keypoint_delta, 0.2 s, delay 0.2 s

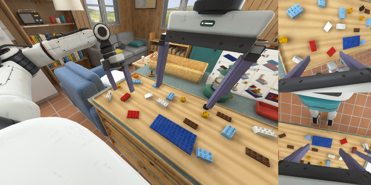R 118 164 195, 0 100 0, -80 0 59, 128. L -87 308 388, 27 93 -25, 75 -37 -55, 128. Base. Camera 432, 0 65 76, 100 0 0

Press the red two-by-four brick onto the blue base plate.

R500500500 L530487504475533515468489528 B500500500
